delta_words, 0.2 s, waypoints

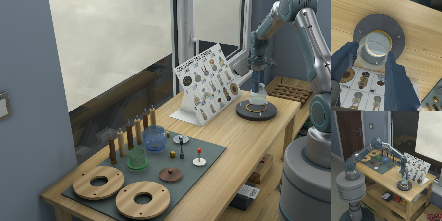R 394 810 1740, 0 100 0, -56 0 -83, 62. Base. Camera 946, -2 46 89, 100 4 0

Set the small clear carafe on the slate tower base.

R left 5 down 15 tipaway 0 close 7 B501501500
